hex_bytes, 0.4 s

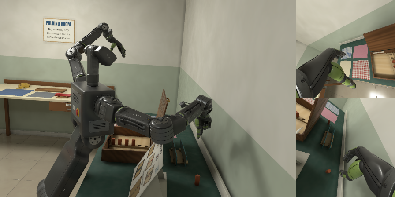R 298 473 1269, 1 100 1, 33 -1 95, 34, tips 15 22 124, 23 71 125, 6 71 125, -10 40 66, -22 39 59. L -225 141 1931, 0 100 0, -88 0 -48, 96, tips 15 12 123, 21 -106 124, 4 -106 125, -13 -107 122, -28 -104 102. Base. Camera 777, 1 23 97, 100 -6 0

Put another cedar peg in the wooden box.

80B82D8557F681B7E5A6B8008008008008008008008008008008008008008008008007FB801800800800000800800800800800800800800800800800800800800800800800800
